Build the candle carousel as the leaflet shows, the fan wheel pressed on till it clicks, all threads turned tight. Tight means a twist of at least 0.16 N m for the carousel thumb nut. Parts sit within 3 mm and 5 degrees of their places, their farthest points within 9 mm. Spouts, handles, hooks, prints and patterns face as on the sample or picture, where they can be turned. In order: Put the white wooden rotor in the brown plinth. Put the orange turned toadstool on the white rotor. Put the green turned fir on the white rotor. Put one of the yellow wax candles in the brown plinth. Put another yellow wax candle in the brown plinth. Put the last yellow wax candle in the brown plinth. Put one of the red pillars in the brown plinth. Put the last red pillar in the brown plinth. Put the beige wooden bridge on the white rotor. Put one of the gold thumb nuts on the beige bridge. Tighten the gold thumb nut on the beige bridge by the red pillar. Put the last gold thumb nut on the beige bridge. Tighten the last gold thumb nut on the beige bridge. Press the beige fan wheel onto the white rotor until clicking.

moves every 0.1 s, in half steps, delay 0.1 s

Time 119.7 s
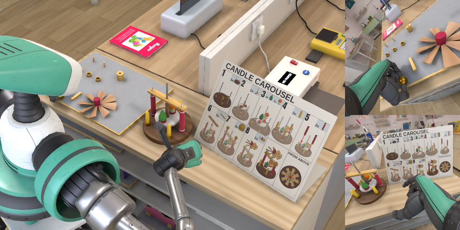C543 R504789524473574562591499542051t515501624i515592626m506544574r490540566l479539560e505749399 L391817621500600501448501415010t518471607i518437608m506456569r490460561l479460555e312735558

Re512470504
Re510472505 Lt500490495m500500497r500499497l500499498
Re510472505
Re510472505 Lm500500497l500499498
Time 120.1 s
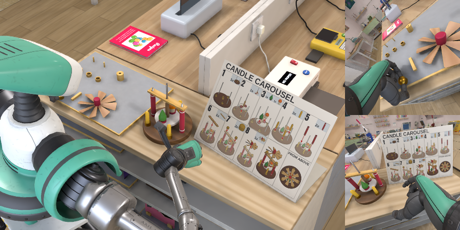C543 R504788524473574562591499542051t515501624i515592626m506544574r490540566l479539560e507743400 L391817621500600501448501415010t518471607i518437608m506456565r490459558l478459552e312735558

Re509476506
Re509476506 Lm500499498r500499499l500499499
Re509474506
Re508474509
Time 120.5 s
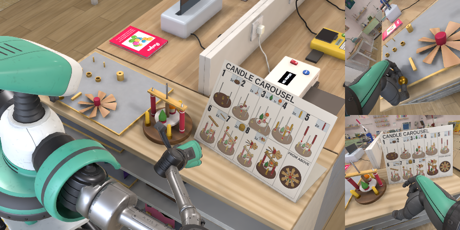C543 R504789524473574562591499542051t515501624i515592626m506544574r490540566l479539560e509738401 L391817621500600501448501415010t518471607i518437608m506455563r490459556l478458551e312735558

R500496500e507474507 L500498500r499498499
R500486500500502500500e504482502 L500486500
R498472501e501488497 L503470498500498500500
R497470507500504500500e504492507 L521452492500492500500
